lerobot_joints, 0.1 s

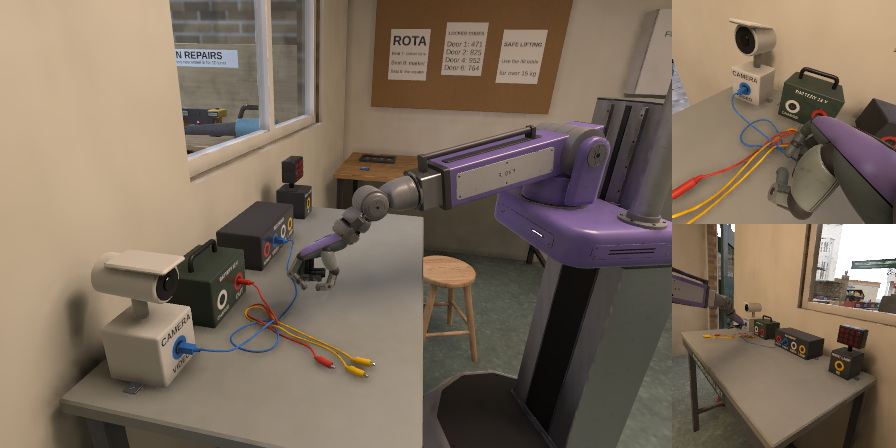R joints -10 79 32 3 -36 34, 681 153 75, 11 42 -90, 96 -30 -2, 3, tips 17 32 104, 18 64 104, 7 36 86, -9 32 78, -18 32 70. Torso joints 674. Base. Camera 733 864 514, -13 -92 -37, -99 13 3
{"j1.pos": -10.2, "j2.pos": 78.7, "j3.pos": 31.6, "j4.pos": 3.3, "j5.pos": -35.6, "j6.pos": 34.4, "grip.pos": 3, "thumb_x.pos": 17.2, "thumb_y.pos": 31.8, "thumb_z.pos": 103.6, "index_x.pos": 18.1, "index_y.pos": 63.7, "index_z.pos": 104.3, "middle_x.pos": 6.6, "middle_y.pos": 35.7, "middle_z.pos": 85.9, "ring_x.pos": -9.0, "ring_y.pos": 31.6, "ring_z.pos": 78.1, "little_x.pos": -18.4, "little_y.pos": 32.3, "little_z.pos": 70.1, "t1.pos": 674.0, "forward.pos": 0.0, "left.pos": 0.0, "turn_left.pos": 0.0}

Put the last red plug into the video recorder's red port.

{"j1.pos": -8.3, "j2.pos": 78.7, "j3.pos": 59.0, "j4.pos": 24.7, "j5.pos": -39.8, "j6.pos": 3.5, "grip.pos": 5, "thumb_x.pos": 17.3, "thumb_y.pos": 30.3, "thumb_z.pos": 104.2, "index_x.pos": 17.7, "index_y.pos": 64.6, "index_z.pos": 104.4, "middle_x.pos": 6.6, "middle_y.pos": 36.3, "middle_z.pos": 87.0, "ring_x.pos": -9.2, "ring_y.pos": 31.6, "ring_z.pos": 78.1, "little_x.pos": -18.1, "little_y.pos": 32.7, "little_z.pos": 70.1, "t1.pos": 674.0, "forward.pos": 0.1, "left.pos": 0.0, "turn_left.pos": 0.0}
